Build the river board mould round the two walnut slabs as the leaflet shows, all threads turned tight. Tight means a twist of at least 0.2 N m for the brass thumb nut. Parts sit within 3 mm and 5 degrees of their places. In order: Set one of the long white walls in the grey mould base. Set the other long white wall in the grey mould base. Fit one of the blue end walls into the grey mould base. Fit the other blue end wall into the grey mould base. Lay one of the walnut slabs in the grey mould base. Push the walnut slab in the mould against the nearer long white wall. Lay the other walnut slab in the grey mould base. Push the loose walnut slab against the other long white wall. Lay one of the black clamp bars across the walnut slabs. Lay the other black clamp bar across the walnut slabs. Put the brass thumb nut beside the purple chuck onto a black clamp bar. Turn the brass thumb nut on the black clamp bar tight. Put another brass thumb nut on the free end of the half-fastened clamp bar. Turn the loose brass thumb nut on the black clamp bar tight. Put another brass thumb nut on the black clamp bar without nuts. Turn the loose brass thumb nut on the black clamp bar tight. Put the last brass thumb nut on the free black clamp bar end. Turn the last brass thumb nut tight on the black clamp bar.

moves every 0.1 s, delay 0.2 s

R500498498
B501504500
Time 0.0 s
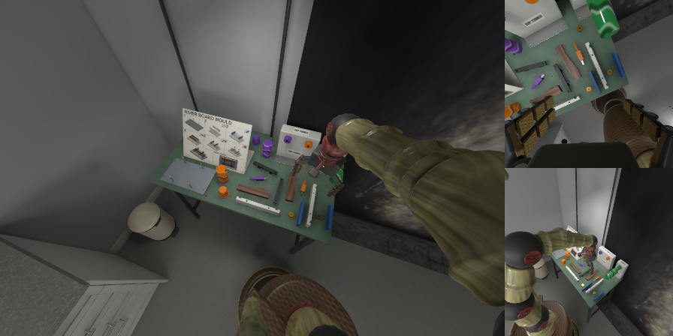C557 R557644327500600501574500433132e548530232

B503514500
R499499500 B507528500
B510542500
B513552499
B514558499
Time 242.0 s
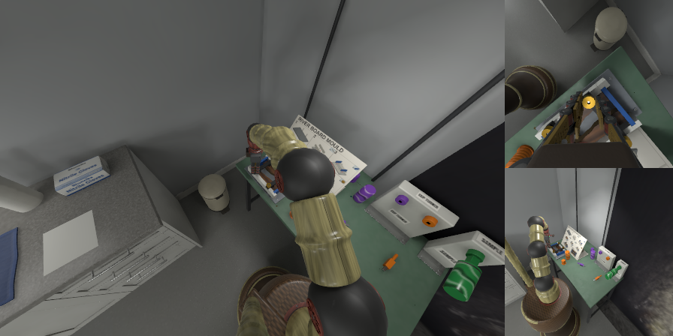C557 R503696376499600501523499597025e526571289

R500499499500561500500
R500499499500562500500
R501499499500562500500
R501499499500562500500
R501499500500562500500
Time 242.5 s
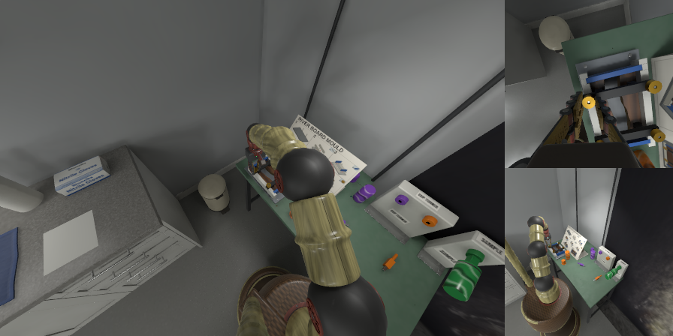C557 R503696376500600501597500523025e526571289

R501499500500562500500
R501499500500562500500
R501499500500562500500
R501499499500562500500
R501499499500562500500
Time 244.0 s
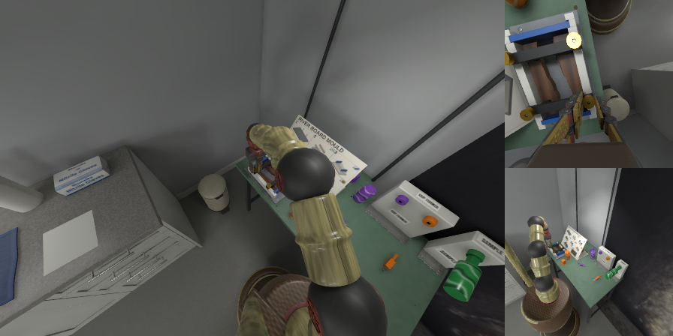C557 R503696376499600501411500455030e526571288

R499498498500496499500
R499498498500475500500
R500498499500452501500
R500498499500440500500
R500498499500438500500
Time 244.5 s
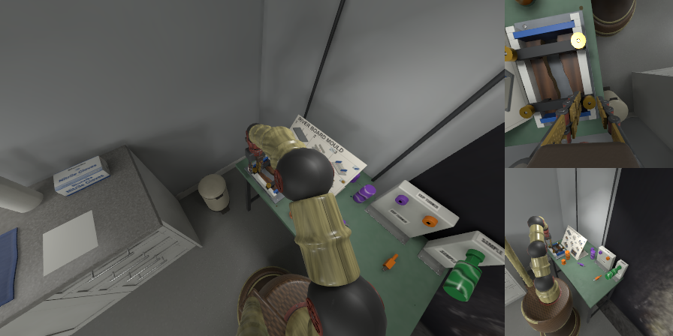C557 R503696376499600501431500427034e526571289

R500498498500438500500
R501498498500438500500
R501498498500438500500
R500498499500438500500
R500498499500438501500
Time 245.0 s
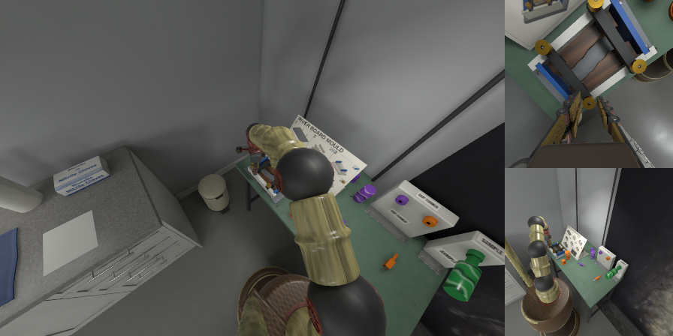C557 R503696376500600501525501403034e526571289

R500498498500438501500
R500498498500438500500
R500498498501438500500
R500498499500438500500
R500498499500438500500
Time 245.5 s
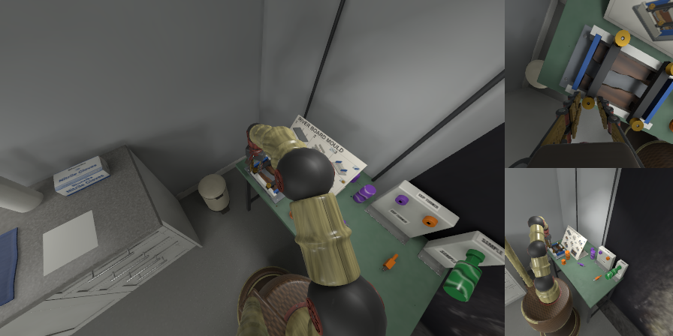C557 R503696376499600501600501492034e526571289

R500498499500438500500
R500498498500438500500
R500498498501438500500
R500498498501438500500
R500498498500438500500
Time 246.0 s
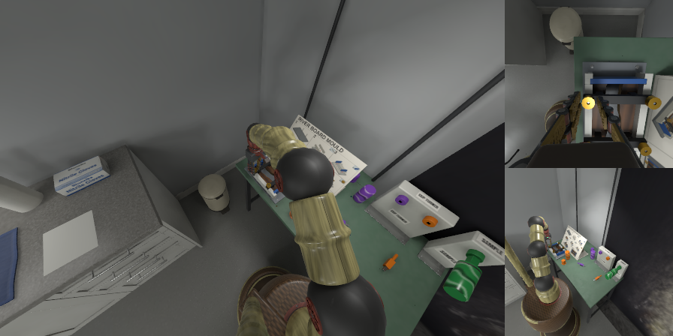C557 R503696376500600500560500580034e526571289

R500498499500438500500
R500498499500438500500
R501498499500438500500
R500498498500438500500
R500498498500438500500
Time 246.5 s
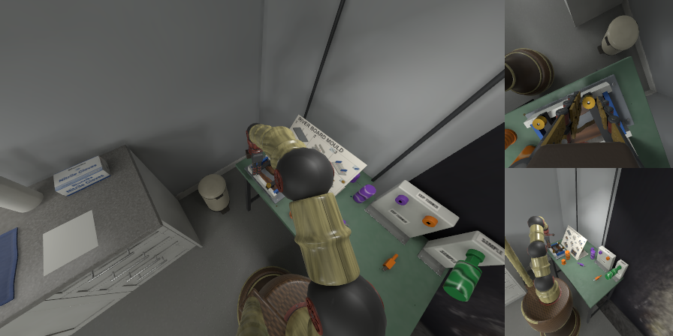C557 R503696376500600500454500589034e525571289

R500498498500438500500
R500498499500442501466
R500498499500463501500
R501498499501486500500
R500498498
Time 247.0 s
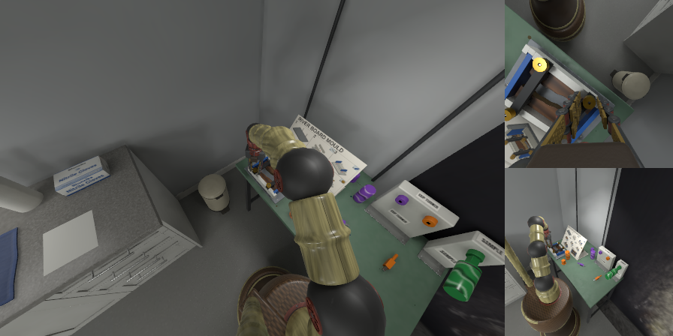C557 R503696376499600500400499503034e526571289

R500498498500500500500
R500498498
hold
hold
hold
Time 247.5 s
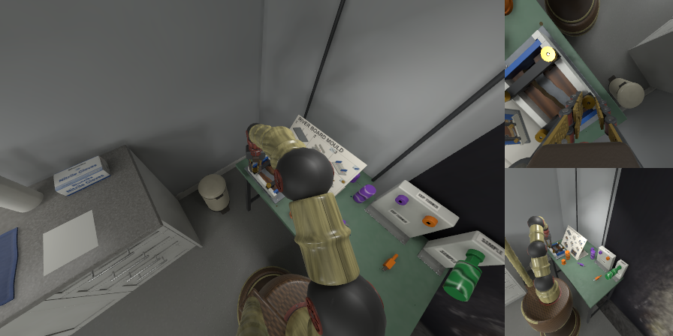C557 R503696376499600500400499498025e526571289

hold
hold
hold
R501498498500525500500
R501498498500550500500
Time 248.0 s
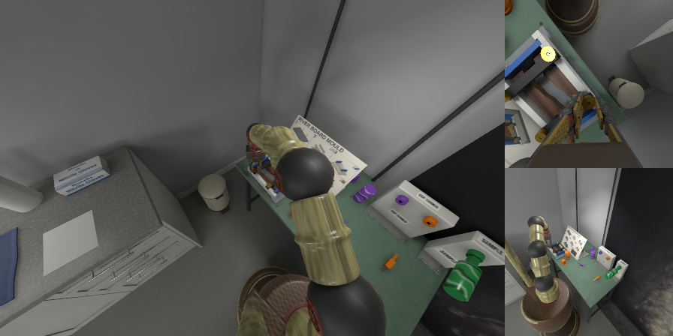C557 R503696376499600500400499497024e526571289

R501498498500562500500
R501498498500563500500
R501498498500563499500
R501498498500563499500
R501498498500563500500
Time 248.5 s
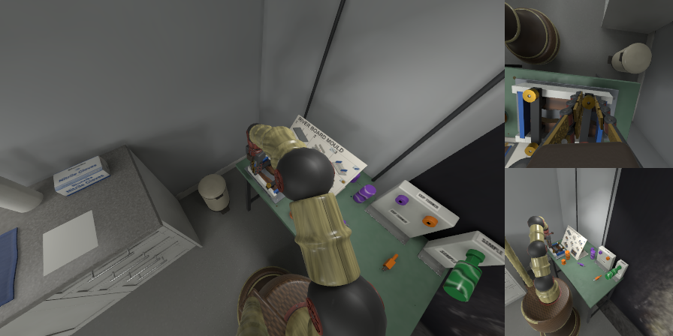C557 R503696376499600501455499589024e526571289

R501498498500562500500
R501498498500562500500
R501498499500562500500
R501498499500562500500
R501498499500562500500
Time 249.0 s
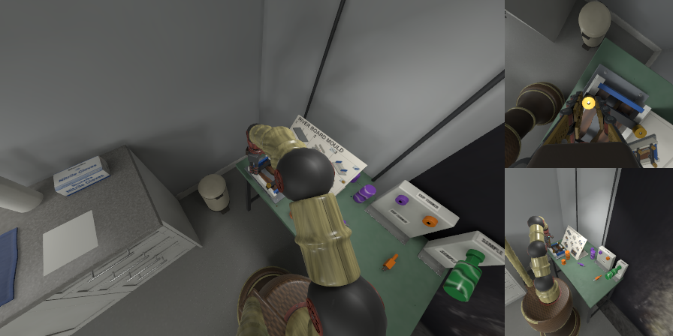C557 R503696376500600501552499586024e526571288

R501498499500562500500
R501497499500562500500
R501497499500562500500
R501497499500562500500
R501497499500562500500
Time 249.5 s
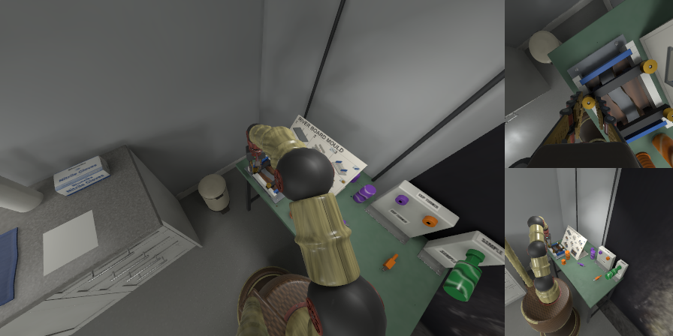C557 R503696376500600501600500491024e526571289

R501497499500562500500
R501497499500562500500
R501497499500563500500
R501497499500563500500
R501497499500562500500
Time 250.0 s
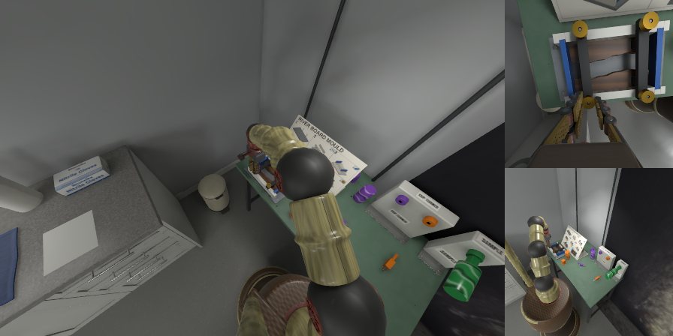C557 R503696376500600501534501406024e526571289

R501497499500562500500
R501497499500562500500
R501497499500562500500
R501497499500558500510
R502497499500537500500
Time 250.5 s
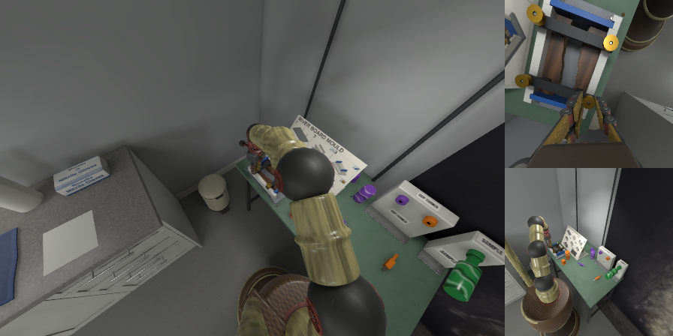C557 R503696376499600501423500436024e526571289

R502497499500515500500
hold
hold
hold
R499499498500495500500
